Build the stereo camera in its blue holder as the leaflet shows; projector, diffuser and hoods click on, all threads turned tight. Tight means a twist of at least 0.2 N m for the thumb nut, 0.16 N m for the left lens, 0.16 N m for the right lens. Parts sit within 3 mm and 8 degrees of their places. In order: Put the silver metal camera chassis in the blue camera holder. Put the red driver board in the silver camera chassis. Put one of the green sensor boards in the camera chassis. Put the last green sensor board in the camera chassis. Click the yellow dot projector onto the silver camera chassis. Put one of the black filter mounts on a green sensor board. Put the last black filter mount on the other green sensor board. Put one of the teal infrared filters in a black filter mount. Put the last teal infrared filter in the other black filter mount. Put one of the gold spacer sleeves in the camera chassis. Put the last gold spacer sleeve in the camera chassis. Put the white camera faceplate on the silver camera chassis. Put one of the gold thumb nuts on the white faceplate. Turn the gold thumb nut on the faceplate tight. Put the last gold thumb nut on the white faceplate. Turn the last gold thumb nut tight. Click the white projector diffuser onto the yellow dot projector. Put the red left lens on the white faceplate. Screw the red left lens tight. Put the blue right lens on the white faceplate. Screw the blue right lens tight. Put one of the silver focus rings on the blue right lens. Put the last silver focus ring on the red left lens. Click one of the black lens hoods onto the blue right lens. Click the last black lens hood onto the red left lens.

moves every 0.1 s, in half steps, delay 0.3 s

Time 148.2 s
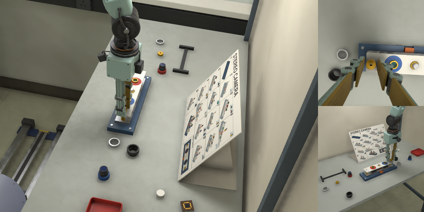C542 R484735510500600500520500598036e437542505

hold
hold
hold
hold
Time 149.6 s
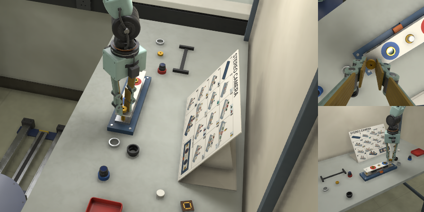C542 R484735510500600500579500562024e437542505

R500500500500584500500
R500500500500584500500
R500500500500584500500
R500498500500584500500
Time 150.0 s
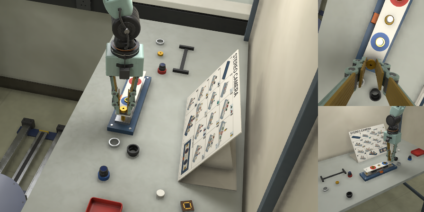C542 R484735510500600500600500498024e437542505

R500498500500584500500
R500498500500584500500
R500498500500584500500
R500498500500584500500
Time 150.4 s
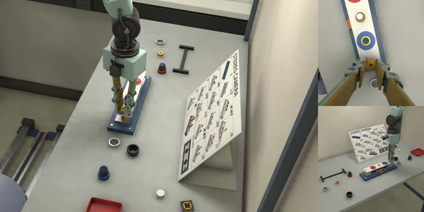C542 R484735510500600500581500441024e437542505

R500498500500584500500
R500498500500584500500
R500498500500584500500
R500498500500584500500
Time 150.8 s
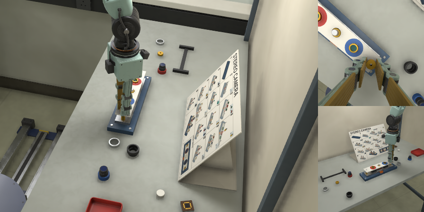C542 R484735510500600500539500408024e437542505

R499498501500584500500
R500498500500584500500
R500498500500582500500
R500498500500584500500
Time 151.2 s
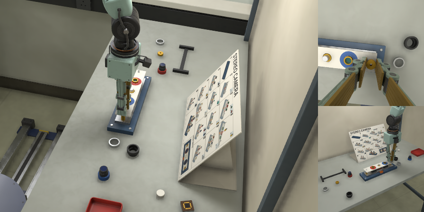C542 R484735510500600500479500402024e437542505

R500498500500584500500
R500498500500584500500
R500498500500584500500
R500498500500584500500
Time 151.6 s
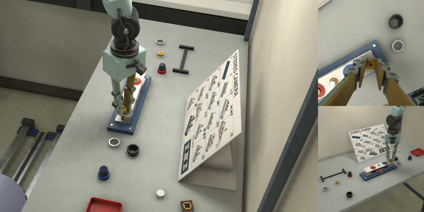C542 R484735510500600500427500432024e437542505

R500498500500584500500
R500498500500584500500
R500498500500584500500
R500498500500584500500
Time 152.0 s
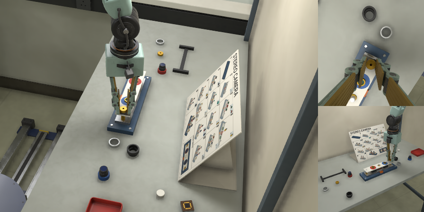C542 R484735511500600500401500487024e437542505

R500498500500584500500
R500498500500584500500
R500498500500584500500
R500498500500574500511
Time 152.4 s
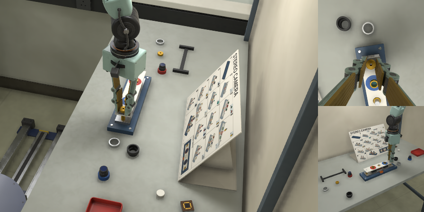C542 R484735510500600500415500553024e437542505

R500498500500542500500
R500498500500514500500
hold
hold
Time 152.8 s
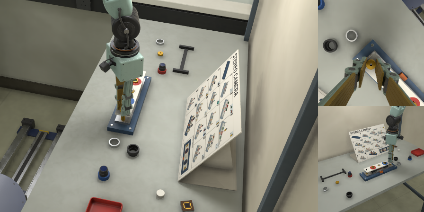C542 R484735510500600500459500591025e437542505

hold
R500500500500466500500
R500500500500432500500
R500500500500414500500
R500500500500414500500
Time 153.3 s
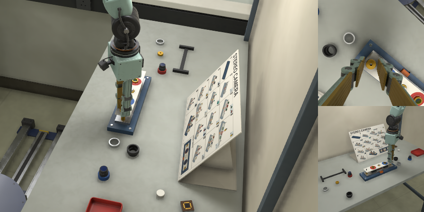C542 R484735510500600500465500594036e437542505

R500500500500416500500
R500500500500416500500
R500500500500416500500
R500500500500416500500
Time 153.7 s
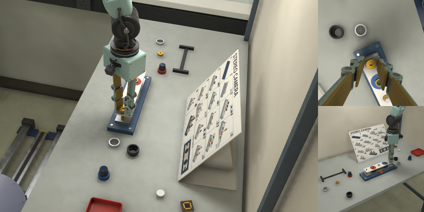C542 R484735510500600500421500561036e436542505

R500500500500416500500
R500500500500416500500
R500500500500416500500
R500500500500416500500
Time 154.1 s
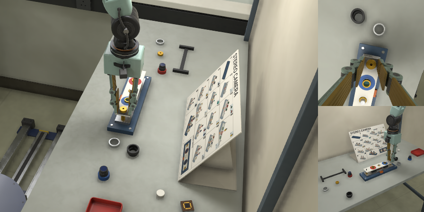C542 R484735510500600500401500512036e436542505

R500500500499416501500
R500500500499416501500
R500500500500418500500
R500500500500416500500
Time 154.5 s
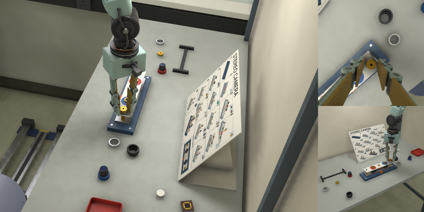C542 R484735511500600500416500446036e436542505

R500500500500416500500
R500500500500416500500
R500500500500416500500
R500500500500416500500
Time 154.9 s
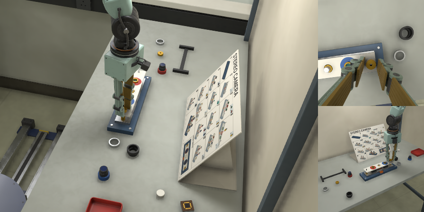C542 R484735510500600500462500408036e437542505

R500500500500416500500
R500500500500416500500
R500500500500416500500
R500500500500416500500
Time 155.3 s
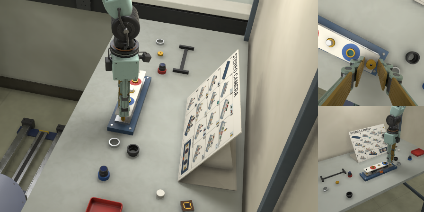C542 R484735511500600500522500403036e437542505

R500500500500418500500
R500500500500416500500
R500500500500416500500
R500500500500416500500
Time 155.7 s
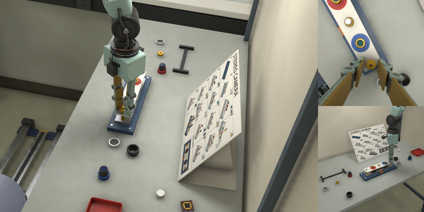C542 R484735510500600500575500433036e437542505

R500500500500418500500
R500500500500416500500
R500500500500416500500
R500500500500416500500
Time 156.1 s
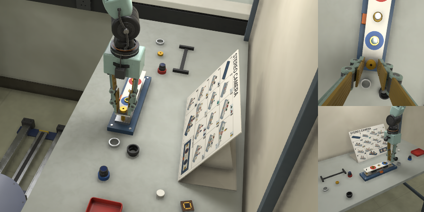C542 R484735511500600500598500481036e437542505

R500500500500416500500
R500500500500416500500
R500500500500416500500
R500500500500416500500
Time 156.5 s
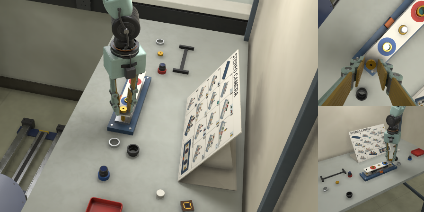C542 R484735511500600500591500541036e437542505

R500500500500416500500
R500500500500426500464
R500500500500458500500
R500500500500486500500
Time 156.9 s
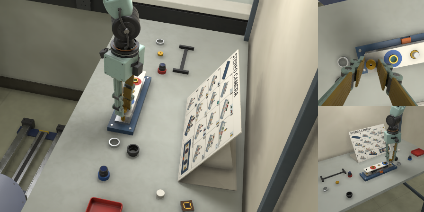C542 R484735511500600500544500590036e437542505

hold
hold
hold
hold
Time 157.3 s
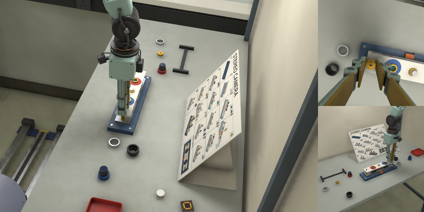C542 R484735510500600500511500599025e437542505

hold
R500498500500536500500
R500498500500570500500
R500498500500584500500
R500498500500582500500
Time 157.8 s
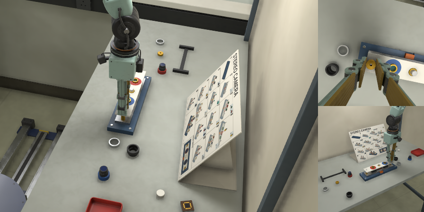C542 R484735510500600500513500599025e437542505

R500498500500584500500
R500498500500584500500
R500498500500584500500
R499498499500584500500
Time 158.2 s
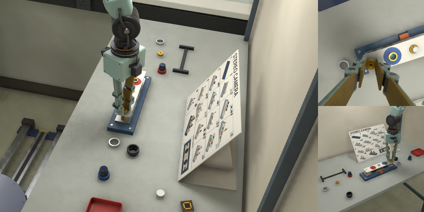C542 R484735511500600500561500579025e437542505

R499498499500586500500
R499498499500584500500
R500498500500584500500
R500498500500584500500
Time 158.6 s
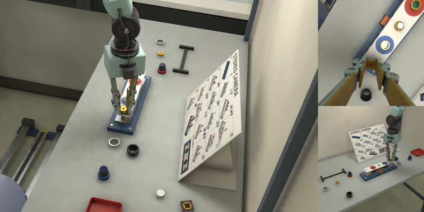C542 R484735511500600500596500529025e437542505

R500498500500584500500
R500498500500584500500
R499498499500584500500
R499498499500584500500
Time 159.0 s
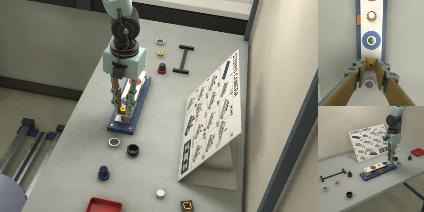C542 R484735510500600500592500461025e437542505

R500498500499584501500
R500498500499584501500
R500498500500584500500
R499498501500584497500
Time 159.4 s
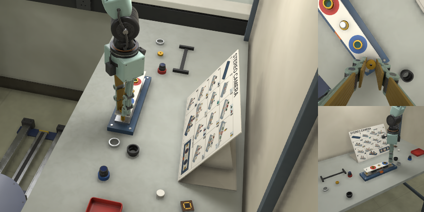C542 R484735510500600500559500419025e437542505

R499498501500584500500
R500498500500584500500
R500498500500584500500
R499498501500584500500
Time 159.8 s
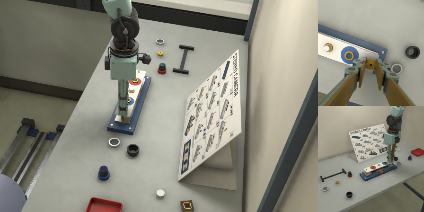C542 R484735510501600500494500400025e437542505

R500498500500584500500
R500498500500584500500
R500498500500584500500
R500498500500584500500
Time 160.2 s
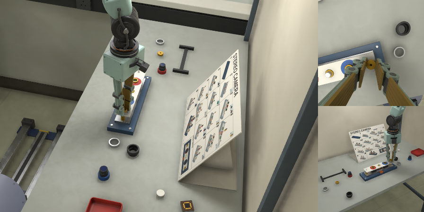C542 R484735510500600500444500417025e437542505

R501498501500584500500
R501498501500584500500
R501498501501584499500
R501498501500584500500
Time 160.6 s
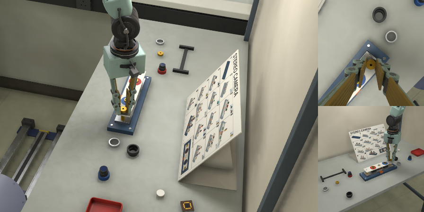C542 R484735510500600499404500472025e437542505

R500498500500584500500
R500498500500584500500
R500498500501584499500
R501498501501584499500
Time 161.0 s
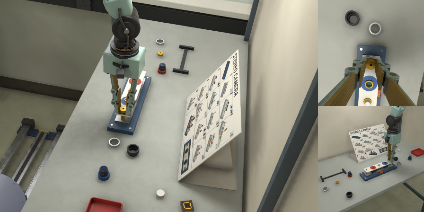C542 R484735510500600499405500532025e437542505

R500498500500584500500
R500498500500574500511
R500496500500544500500
hold
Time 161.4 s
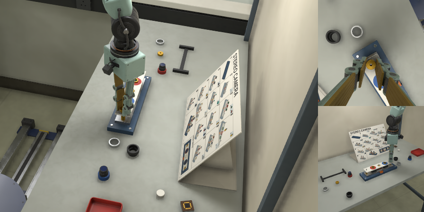C542 R484735510500600500441500581025e437542505

hold
hold
R500502500500500500500
hold
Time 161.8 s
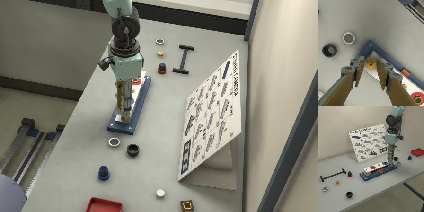C542 R484734511500600500465500594036e436542505

hold
hold
R500500500500466500500
R500500500500432500500
R500500500500416500500
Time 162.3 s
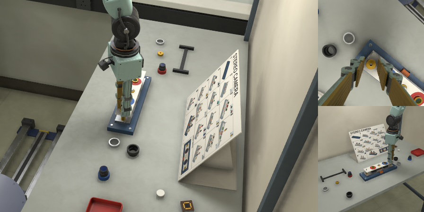C542 R484735511500600500465500594036e437542505

R500500500500414500500
R500500500500416500500
R500500500500416500500
R500500500500416500500
